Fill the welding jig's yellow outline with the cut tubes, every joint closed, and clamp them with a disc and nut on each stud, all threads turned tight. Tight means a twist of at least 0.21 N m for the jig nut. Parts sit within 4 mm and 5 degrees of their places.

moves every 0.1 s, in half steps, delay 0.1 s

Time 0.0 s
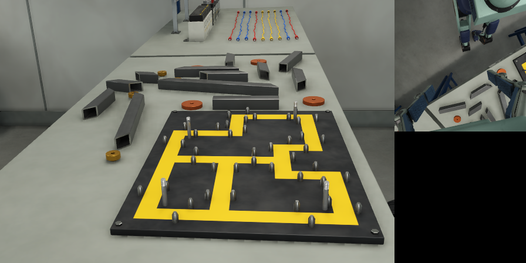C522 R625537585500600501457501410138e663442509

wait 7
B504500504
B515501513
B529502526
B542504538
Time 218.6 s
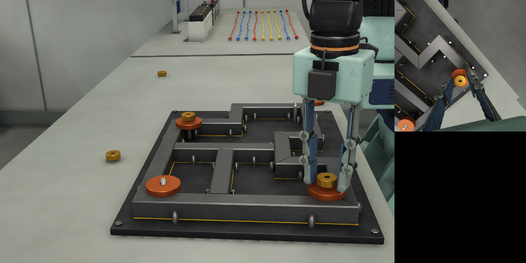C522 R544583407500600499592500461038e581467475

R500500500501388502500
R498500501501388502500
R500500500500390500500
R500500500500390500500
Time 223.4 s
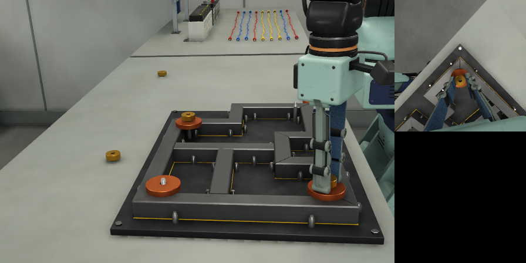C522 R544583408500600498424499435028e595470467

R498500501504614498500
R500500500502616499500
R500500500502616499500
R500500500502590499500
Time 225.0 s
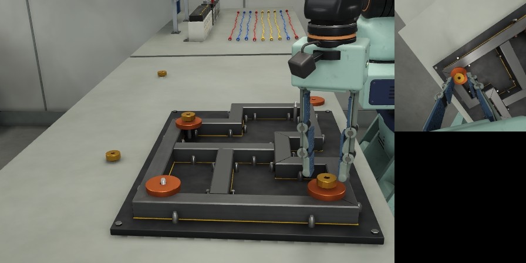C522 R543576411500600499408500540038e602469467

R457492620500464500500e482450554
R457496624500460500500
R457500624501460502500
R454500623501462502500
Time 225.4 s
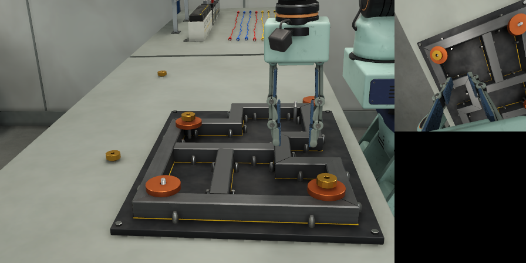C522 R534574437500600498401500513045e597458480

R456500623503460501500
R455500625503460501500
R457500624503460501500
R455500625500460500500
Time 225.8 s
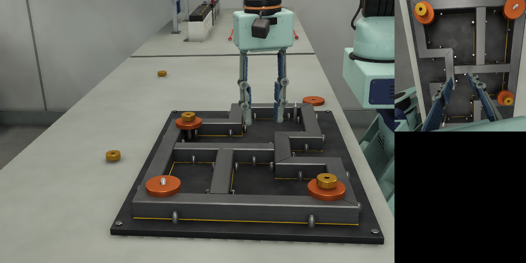C522 R524575464500600499401499483045e590452493

R455500625500460500500
R455500625503460501500
R457500624503460501500
R456498623501460502500
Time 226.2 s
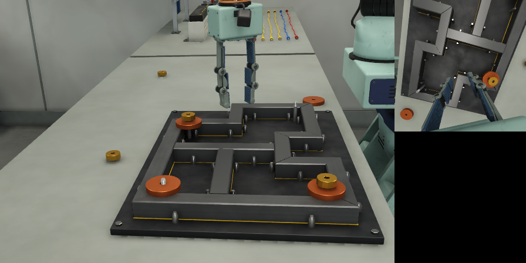C522 R514575492500600499411500454045e582450503

R454498623501460502500e464504531
R455500625503460501500
R457502624503460501500
R457500624501460502500
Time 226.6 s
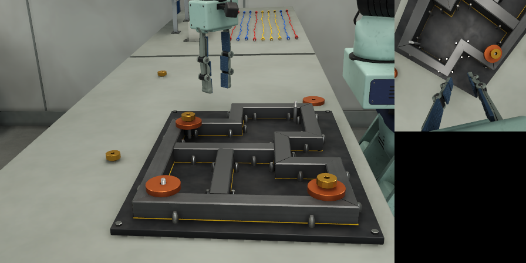C522 R505574519500600500429500430045e573451511

R457500624501462502500
R456500623501462502500
R456500623503460501500
R455500625503460501500
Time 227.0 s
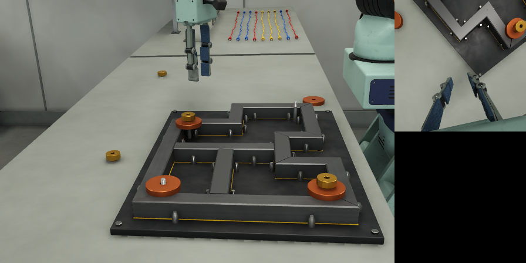C522 R495574547500600500453500412045e561455521

R456500623501460502500
R456500623501460502500
R457500624501460502500
R456500623501462502500e453544566
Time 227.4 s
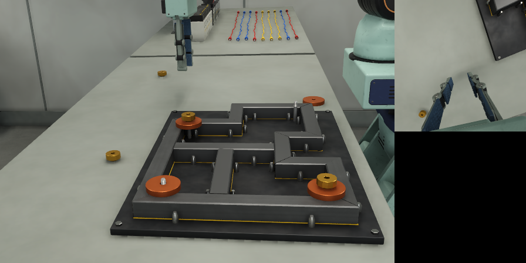C522 R486575574501600500482500402045e550463535

R456500623501462502500e456550569
R457500624502460504500e461556578
R456502627502460504500
R456502623501462502500
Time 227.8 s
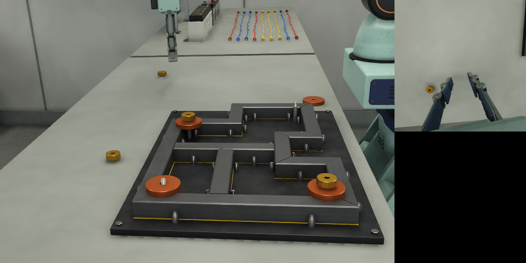C522 R476575601500600500512500401045e540477553

R457514615501464502500
R462526604502466504500
R473536576502476504500
R483540542501488502500
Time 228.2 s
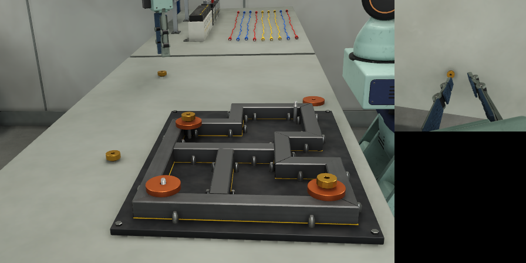C522 R468579625500600500537500407045e535498572

R490528516501494502500
hold
hold
hold
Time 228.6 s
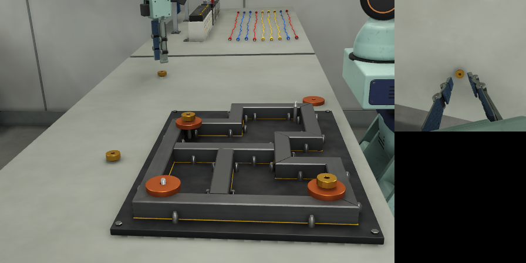C522 R466584629500600500541500409045e535502574

R498526501
R498550501503500501500
R498558501
R500546500
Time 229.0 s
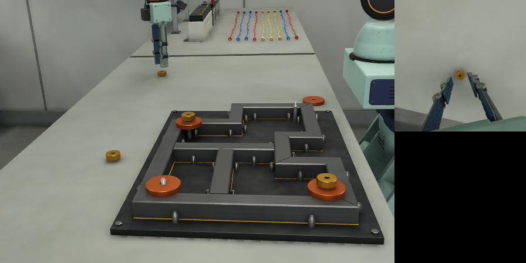C522 R466591629500600501541501409045e534504574

R501528502
R500510500
hold
R500500500500500500460
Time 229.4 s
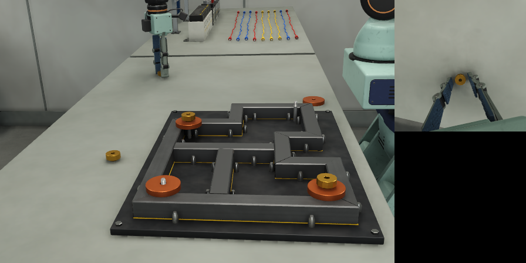C522 R466596629499600501541501409045e533505574

R500500500500500500460
R500500500500500500460
R500500500500500500467
R500500500
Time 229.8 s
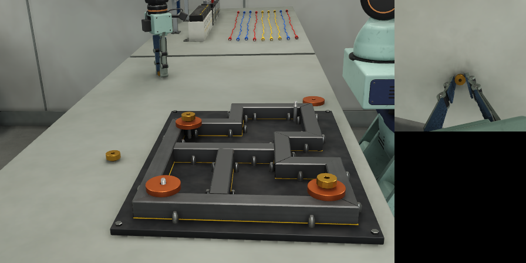C522 R466596629499600501541501409029e533505574

hold
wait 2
R500468500
R502436495500496500500
R508416467500478500500
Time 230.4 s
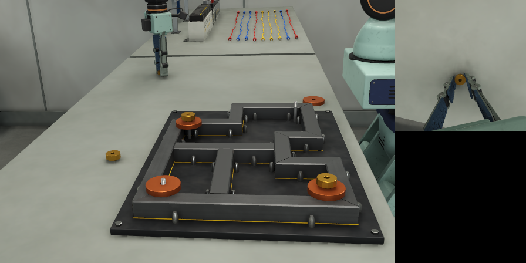C522 R466591629499600501542501409029e534502574

R515414432499454498500
R523432394499432498500e527390424
R530460373499416498500
R533484365501408497500
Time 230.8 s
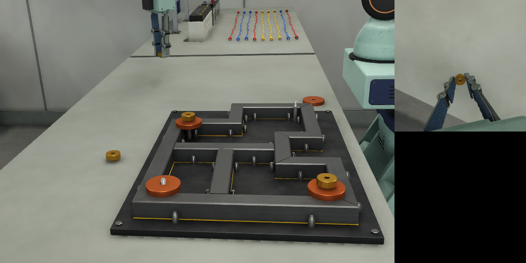C522 R470576612499600501574501432029e541479559

R533494365499406498500
R532500363499408498500
R531500366499410498500
R531500361499406498500
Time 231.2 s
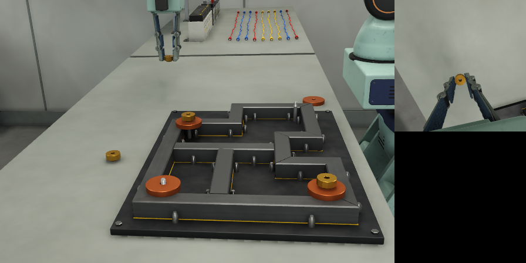C522 R477574582499600501600501497029e551463547

R533498365499408498500
R533500365499408498500
R532500363497408499500
R532500363497408499500
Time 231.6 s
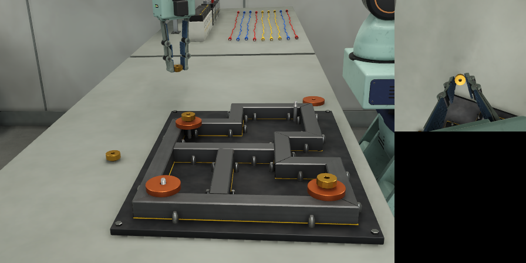C522 R485574551499600501577500563029e560456540

R532498368499410498500e521484467
R531498366499408498500e517488467
R530500376497416499500e512492474
R523500403497434499500
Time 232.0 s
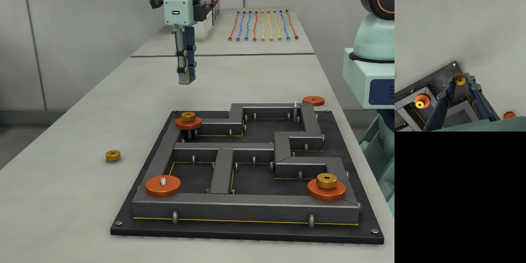C522 R492574521500600500518500598029e564453533

R516500434498454501500
R508500467498478501500
R502500490
R500500500499500498500
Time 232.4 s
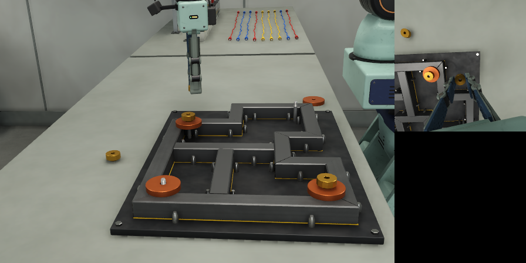C522 R495574509499600500489500599029e564453531

R498500501
R498498501500500500500
hold
B500501500
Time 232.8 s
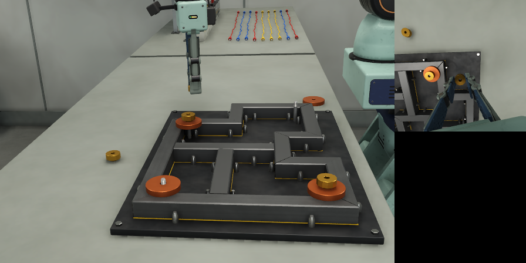C522 R495574509500600499489501599029e564453531

B500504500
B500508500
B500512500
B500516500
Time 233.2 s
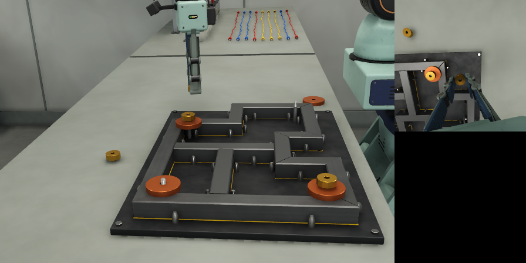C522 R494574507500600499489501599029e564453528

B500519500
B500521499
B500523499
B500526500
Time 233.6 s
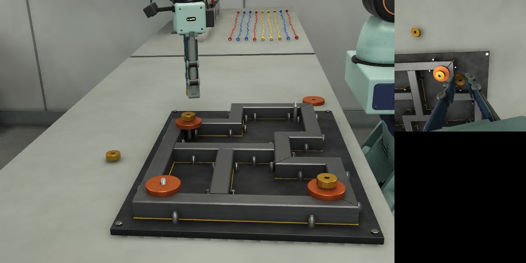C522 R493574499500600499489501599029e563453519

B500529500
B500532500
B501533499
B501534499
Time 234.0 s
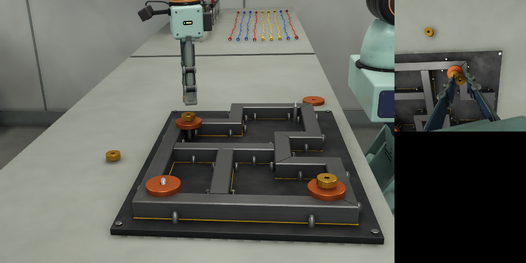C522 R492574485500600499489501599029e561453505

B500536500
B500537500
B500538500
B500539499
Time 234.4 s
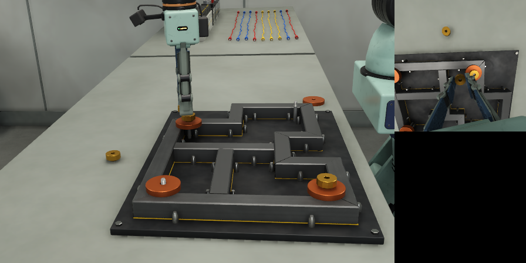C522 R490574470500600499489501599029e559453489

B500539499
B500538499
R500500500 B500538500
B500537500
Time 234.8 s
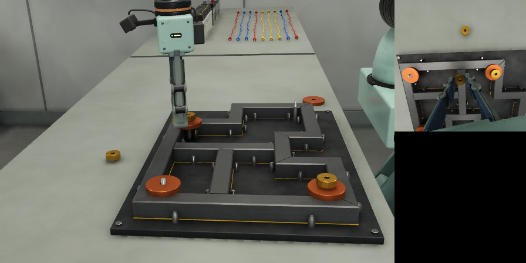C522 R487574453500600499490501599029e557453472

B500536500
B501534499
B501533499
B500531500
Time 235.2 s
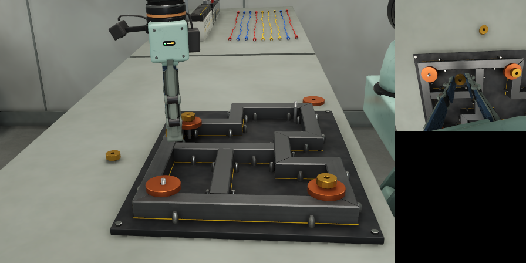C522 R485574438500600499490501599029e554453457

B500529500
B500527500
B500524500
B500521500
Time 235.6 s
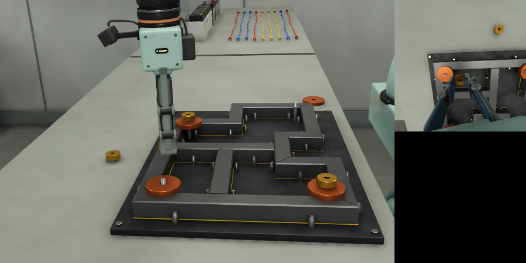C522 R484574425500600499490501599029e553453445

B500518499
B500515499
B500512500
B500509500
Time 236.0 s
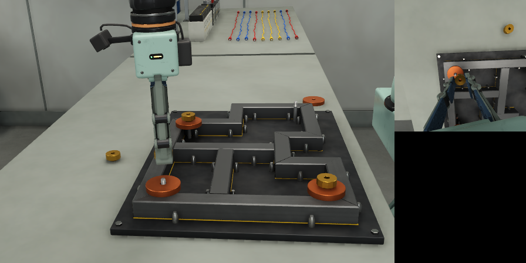C522 R483574418500600499490501599029e552453438

B500505500
hold
hold
hold
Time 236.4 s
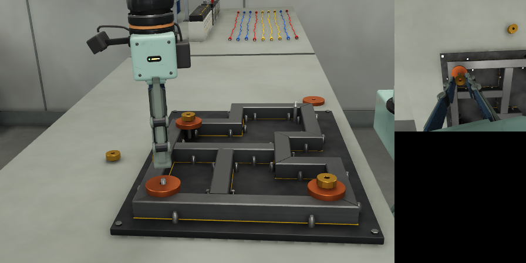C522 R482574416500600499490501599029e552453437

hold
R500504500
R500520496
R499538494
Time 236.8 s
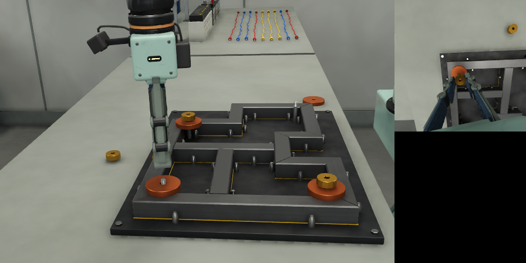C522 R482575416500600499490501599029e551454437

R497536495
R499522498
R500508500
R502502499
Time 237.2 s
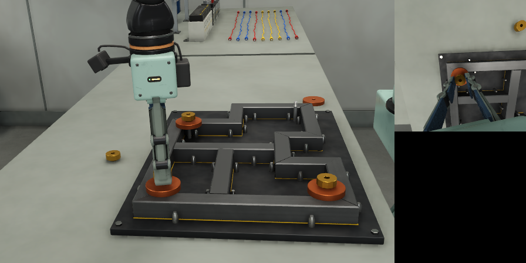C522 R482581415500600499490501599029e548455437

hold
hold
R502502499500546500500
R502502499499594498500
R502502499499612498500
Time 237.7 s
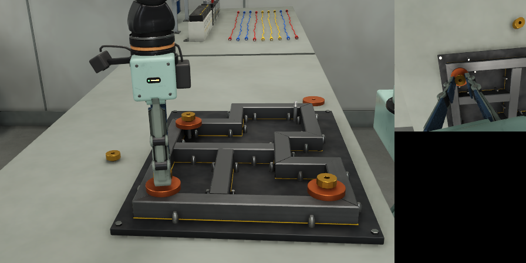C522 R482581415499600499514501599029e548455435

R501502497499610498500
R501502497500612500500
R501502497500610500500
R499502498499610498500
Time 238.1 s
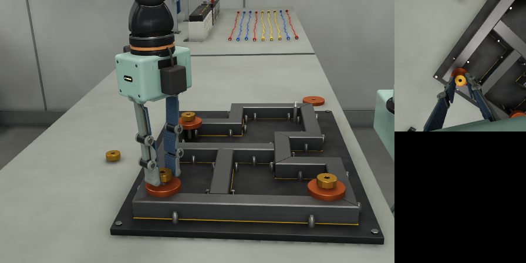C522 R482581415499600499583501555029e549455430

R499502498499612498500
R499502498499612498500
R499502498499610498500
R499502498499612498500e502504468
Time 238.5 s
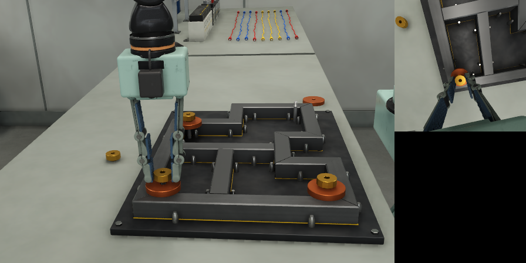C522 R482581416499600499597501475029e550455425

R499502498499612498500
R499502498499610498500
R499502498499612498500
R499502498499610498500
